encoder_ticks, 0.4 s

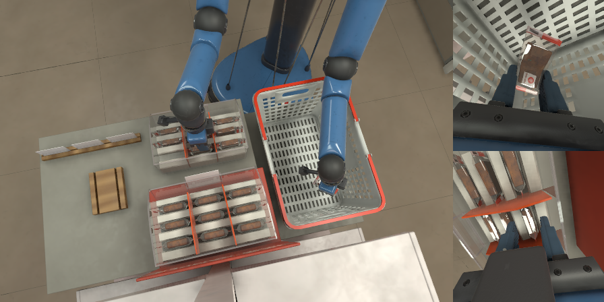R joints -19 38 76 7 -110 -102, 612 -2 293, 3 13 -99, 83 55 10, 36. L joints 19 17 77 -18 -92 71, 504 437 126, -6 31 -95, -100 -3 6, 35. Torso joints 601. Base. Camera 828 198 1210, -23 -13 -96, -48 88 0
1828,2478,2913,2128,802,890,36,2266,2246,2924,1839,1004,2857,35,601,0,0,2048

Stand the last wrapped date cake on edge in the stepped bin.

1846,2483,2918,2188,794,946,36,2213,2215,2984,1748,997,2719,35,601,0,0,2048
